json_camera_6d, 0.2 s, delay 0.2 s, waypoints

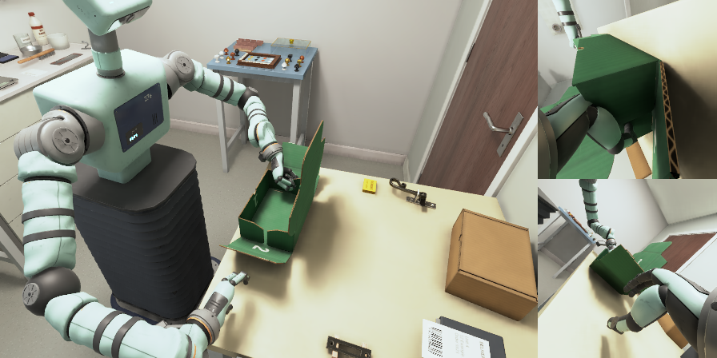R -74 252 691, 29 30 91, 41 -90 16, 50, tips 13 8 104, 18 70 105, 3 70 105. L 88 23 975, 81 56 19, 25 -62 75, 0, tips 13 -31 90, 16 -43 90, 6 -37 53. Base. Camera 677, 1 -77 -63
{"right": {"position": [-0.074, 0.252, 0.691], "rotation": [-0.862, -0.330, 0.386, 0.415, -0.896, 0.160], "gripper": 0.050, "thumb": [0.013, 0.008, 0.104], "index": [0.018, 0.070, 0.105], "middle": [0.003, 0.070, 0.105]}, "left": {"position": [0.088, 0.023, 0.975], "rotation": [-0.538, 0.552, 0.637, 0.250, -0.618, 0.746], "gripper": 0.000, "thumb": [0.013, -0.031, 0.090], "index": [0.016, -0.043, 0.090], "middle": [0.006, -0.037, 0.053]}, "base": [0.000, 0.000, 0.000]}

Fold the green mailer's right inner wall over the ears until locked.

{"right": {"position": [-0.043, 0.192, 0.733], "rotation": [-0.862, -0.329, 0.385, 0.379, -0.924, 0.060], "gripper": 0.049, "thumb": [0.013, 0.008, 0.104], "index": [0.018, 0.071, 0.105], "middle": [0.004, 0.071, 0.106]}, "left": {"position": [0.088, 0.026, 0.979], "rotation": [-0.533, 0.559, 0.635, 0.250, -0.614, 0.749], "gripper": 0.000, "thumb": [0.017, -0.048, 0.079], "index": [0.020, -0.028, 0.080], "middle": [0.006, -0.037, 0.053]}, "base": [0.000, 0.001, 0.000]}
